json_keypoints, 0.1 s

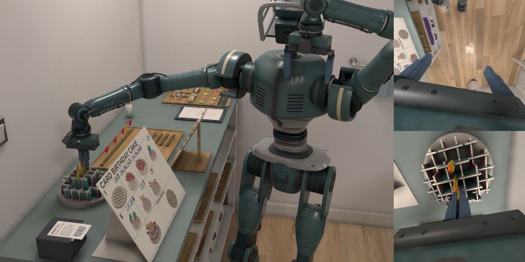R 486 -597 119, 0 0 -100, 35 -94 1, 3. L 314 161 540, 0 0 -100, 0 100 0, 110. Base. Camera 1652 624 1001, -77 -48 -42, -53 85 -1
{"right": {"points": [485.7, -596.2, 238.5, 482.2, -586.1, 118.5, 490.1, -607.4, 118.6]}, "left": {"points": [313.6, 161.1, 660.1, 313.7, 226.0, 540.0, 313.8, 96.0, 540.2]}, "base": [0.0, 0.0, 0.000]}

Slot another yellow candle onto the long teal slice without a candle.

{"right": {"points": [485.7, -596.2, 231.5, 482.7, -587.3, 111.5, 489.7, -606.1, 111.6]}, "left": {"points": [313.8, 161.2, 659.7, 313.8, 226.0, 539.7, 313.9, 96.0, 539.8]}}
